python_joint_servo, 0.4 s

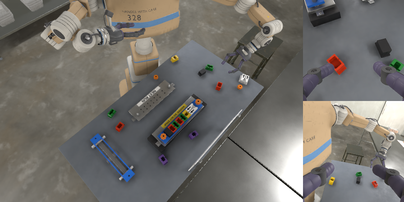R joints 93 33 -48 80 -84 59 127, 337 -87 497, -42 87 -27, 84 48 23, 55, tips 0 -36 146, 0 35 147. L joints 68 66 -75 54 -85 41 84, 367 441 125, 12 -70 -71, -99 -16 0, 56, tips 0 37 146, 0 -36 147. Torso joints 582. Base. Camera 989 -179 1062, -47 11 -88, 23 97 0
right.servo_j([1.623, 0.577, -0.844, 1.399, -1.465, 1.028, 2.217])
right.gripper.move(0.055)
right.move_thumb(0.000, -0.036, 0.146)
right.move_index(0.000, 0.035, 0.147)
left.servo_j([1.195, 1.156, -1.314, 0.935, -1.476, 0.717, 1.461])
left.gripper.move(0.056)
left.move_thumb(0.000, 0.037, 0.146)
left.move_index(0.000, -0.036, 0.147)
torso.move(0.582)
base.move(0.000, 0.000, 0.000)

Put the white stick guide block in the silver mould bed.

right.servo_j([1.621, 0.577, -0.840, 1.403, -1.464, 1.026, 2.221])
right.move_thumb(0.000, -0.037, 0.146)
right.move_index(0.000, 0.036, 0.147)
left.servo_j([1.528, 1.008, -1.810, 0.842, -1.484, 0.741, 1.311])
